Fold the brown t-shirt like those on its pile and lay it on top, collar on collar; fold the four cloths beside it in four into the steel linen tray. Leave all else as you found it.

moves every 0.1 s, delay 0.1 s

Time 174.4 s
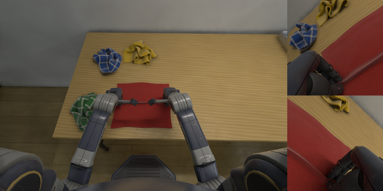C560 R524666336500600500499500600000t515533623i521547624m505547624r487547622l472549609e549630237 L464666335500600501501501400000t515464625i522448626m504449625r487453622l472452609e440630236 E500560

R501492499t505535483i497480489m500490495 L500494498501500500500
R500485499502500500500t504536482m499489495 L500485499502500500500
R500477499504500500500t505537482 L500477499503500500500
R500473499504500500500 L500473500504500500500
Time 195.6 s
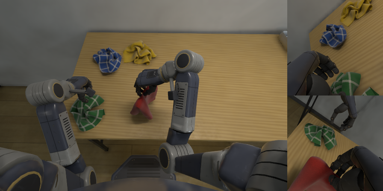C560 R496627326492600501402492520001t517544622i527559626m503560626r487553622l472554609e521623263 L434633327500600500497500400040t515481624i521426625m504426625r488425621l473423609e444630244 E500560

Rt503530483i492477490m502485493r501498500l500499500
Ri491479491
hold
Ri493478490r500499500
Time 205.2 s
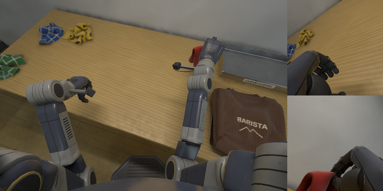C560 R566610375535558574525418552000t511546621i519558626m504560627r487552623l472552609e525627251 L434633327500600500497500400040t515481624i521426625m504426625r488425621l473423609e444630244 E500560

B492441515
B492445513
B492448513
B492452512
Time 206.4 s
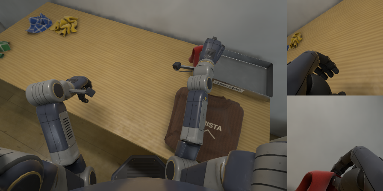C560 R566610375535558574525418552000t511546621i519558626m504560627r487552623l472552609e525627251 L433633327500600500497500400040t515481624i521426625m504426625r488425621l473423609e443630244 E500560

B499492502
B500496501
hold
hold
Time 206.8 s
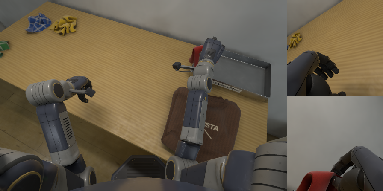C560 R566610375535558574525418552000t511546621i519558626m504560627r487552623l472552609e525627251 L433633327500600500497500400040t515481624i521426625m504426625r488425621l473423609e444630243 E500560

hold
hold
hold
hold
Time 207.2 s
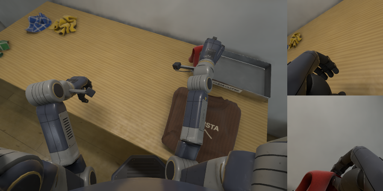C560 R566610375535558574525418552000t511546621i519558626m504560627r487552623l472552609e526627251 L434633327500600500497500400040t515481624i521426625m504426625r488425621l473423609e444630243 E500560

hold
hold
hold
hold
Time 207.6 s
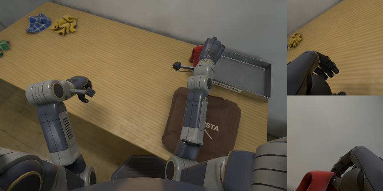C560 R566610375535558574525418552000t511546621i519558626m504560627r487552623l472552609e526627251 L434633327500600500497500400040t515481624i521426625m504426625r488425621l473423609e444630243 E500560

hold
hold
hold
hold
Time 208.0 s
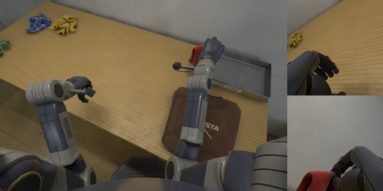C560 R566610375535558574525418552000t511546621i519558626m504560627r487552623l472552609e526627251 L434633327500600500497500400040t515481624i521426625m504426625r488425621l473423609e444630243 E500560

hold
hold
hold
hold
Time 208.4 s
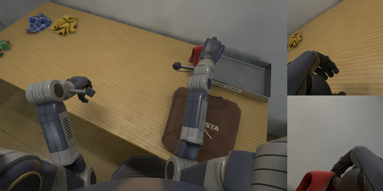C560 R566610375535558574525418552000t511546621i519558626m504560627r487552623l472552609e526627251 L434633327500600500497500400040t515481624i521426625m504426625r488425621l473423609e444630243 E500560

hold
hold
hold
hold
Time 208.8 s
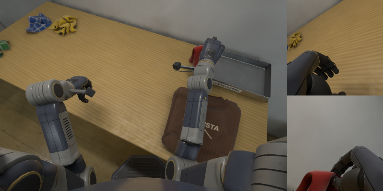C560 R566610375535558574525418552000t511546621i519558626m504560627r487552623l472552609e526627251 L434633327500600500497500400040t515481624i521426625m504426625r488425621l473423609e444630243 E500560

hold
hold
hold
R506499499
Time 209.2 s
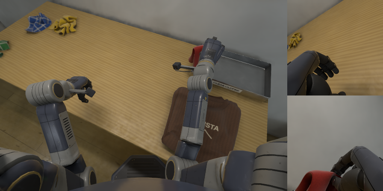C560 R566610375535558574525418552000t511546621i519558626m504560627r487552623l472552609e526627251 L434633327500600500497500400040t515481624i521426625m504426625r488425621l473423609e444630243 E500560

R514499500
R522500501
R528500502
R533500503
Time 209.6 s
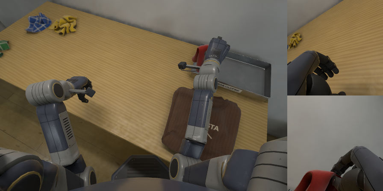C560 R575610376535558574525418552000t511546621i519558626m504560627r487552623l472552609e531628254 L434633327500600500497500400040t515481624i521426625m504426625r488425621l473423609e444630243 E500560

R535500503
R536500504
R536500504
R536501504501501500500
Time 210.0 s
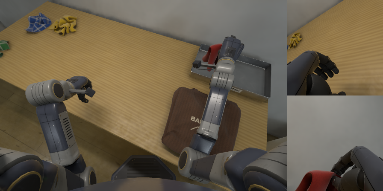C560 R590610378535558574524419553000t511546621i519558626m504560627r487552623l472552609e539629258 L434633327500600500497500400040t515481624i521426625m504426625r488425621l473423609e444630243 E500560

R536501505
R536501506
R536501506
R535501507
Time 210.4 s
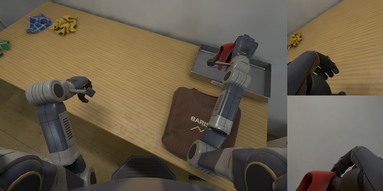C560 R605611381535558574525418552000t511546621i519558626m504560627r487552623l472552609e549628264 L434633327500600500497500400040t515481624i521426625m504426625r488425621l473423609e444630243 E500560

R534501507
R534502507
R534502508
R535503510
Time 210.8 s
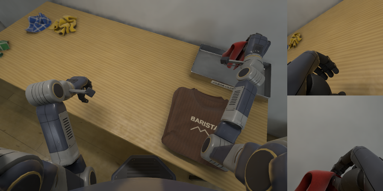C560 R620613385535558574525418552000t511546621i519558626m504560627r487552623l472552609e561625268 L433633327500600500497500400040t515481624i521426625m504426625r488425621l473423609e444630243 E500560

R536503511
R534504510
R529504509
R526505510
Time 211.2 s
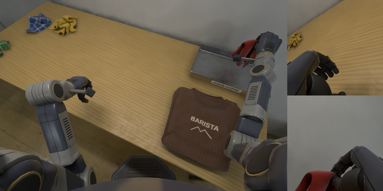C560 R635615390536558574525418552000t511546621i519558626m504560627r487552623l472552609e580618268 L433633327500600500497500400040t515481624i521426625m504426625r488425621l473423609e443630243 E500560

R526507510
R527509509
R526512509
R523514510
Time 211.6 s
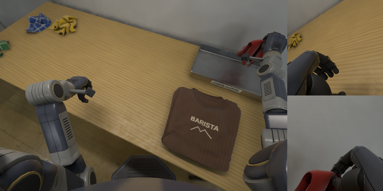C560 R647619395536557574525418552000t511546621i519558626m504560627r487552623l472552609e599603270 L433633327500600500497500400040t515481624i521426625m504426625r488425621l473423609e443630243 E500560

R516514508
R509515505
R503516502
R501514500
